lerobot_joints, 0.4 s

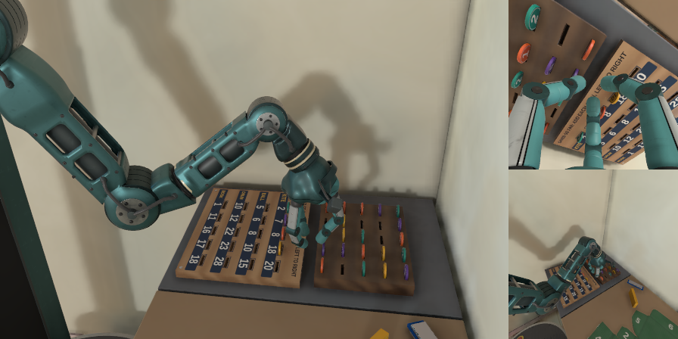R joints -29 22 103 -12 -86 -165, 499 206 73, 1 0 -100, -98 -18 -1, 23, tips 0 -20 153, 17 10 152, -17 10 152. Torso joints 523. Base. Camera 679 -511 628, -32 81 -49, 94 35 -4
{"j1.pos": -28.9, "j2.pos": 22.5, "j3.pos": 102.8, "j4.pos": -11.8, "j5.pos": -86.2, "j6.pos": -165.1, "grip.pos": 15, "thumb_x.pos": 0.0, "thumb_y.pos": -19.8, "thumb_z.pos": 152.7, "index_x.pos": 16.7, "index_y.pos": 9.7, "index_z.pos": 152.3, "middle_x.pos": -17.1, "middle_y.pos": 9.9, "middle_z.pos": 152.4, "t1.pos": 523.0, "forward.pos": 0.0, "left.pos": 0.0, "turn_left.pos": 0.0}

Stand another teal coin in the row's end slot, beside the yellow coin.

{"j1.pos": -22.8, "j2.pos": 33.1, "j3.pos": 83.7, "j4.pos": -8.0, "j5.pos": -77.3, "j6.pos": -168.9, "grip.pos": 16, "thumb_x.pos": 0.0, "thumb_y.pos": -19.4, "thumb_z.pos": 152.7, "index_x.pos": 17.1, "index_y.pos": 9.7, "index_z.pos": 152.4, "middle_x.pos": -17.0, "middle_y.pos": 9.7, "middle_z.pos": 152.5, "t1.pos": 523.0, "forward.pos": -0.1, "left.pos": 0.0, "turn_left.pos": 0.0}
